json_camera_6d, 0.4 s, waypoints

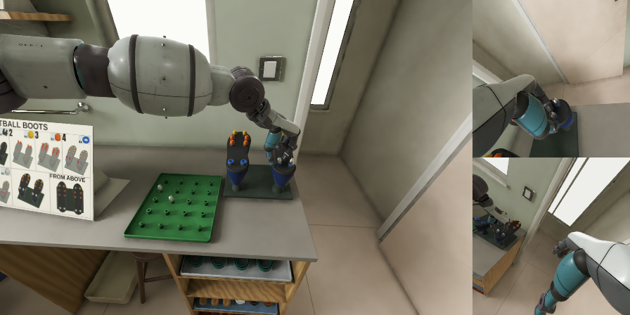R 449 -83 190, 0 81 59, 5 -59 81, 119, tips 21 -14 152, 30 130 154, 6 130 155. L 134 3 575, 2 81 59, -91 26 -33, 11, tips 22 -36 153, 23 -81 155, 9 -54 88. Base. Head 3 36. Camera 514, 0 -81 -59
{"right": {"position": [0.449, -0.083, 0.190], "rotation": [-0.999, -0.029, 0.043, 0.052, -0.588, 0.807], "gripper": 0.119, "thumb": [0.021, -0.014, 0.152], "index": [0.030, 0.130, 0.154], "middle": [0.006, 0.130, 0.155]}, "left": {"position": [0.134, 0.003, 0.575], "rotation": [0.422, 0.529, -0.736, -0.906, 0.262, -0.332], "gripper": 0.011, "thumb": [0.022, -0.036, 0.153], "index": [0.023, -0.081, 0.155], "middle": [0.009, -0.054, 0.088]}, "base": [0.000, 0.000, 0.000], "head": [0.053, 0.628]}

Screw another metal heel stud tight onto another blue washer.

{"right": {"position": [0.449, -0.082, 0.189], "rotation": [-0.999, -0.029, 0.044, 0.052, -0.589, 0.807], "gripper": 0.119, "thumb": [0.021, -0.014, 0.152], "index": [0.030, 0.130, 0.154], "middle": [0.006, 0.130, 0.155]}, "left": {"position": [0.132, 0.003, 0.573], "rotation": [0.811, 0.344, -0.474, -0.585, 0.495, -0.643], "gripper": 0.010, "thumb": [0.022, -0.037, 0.153], "index": [0.023, -0.080, 0.155], "middle": [0.009, -0.054, 0.092]}, "base": [0.000, 0.000, 0.000], "head": [0.053, 0.628]}
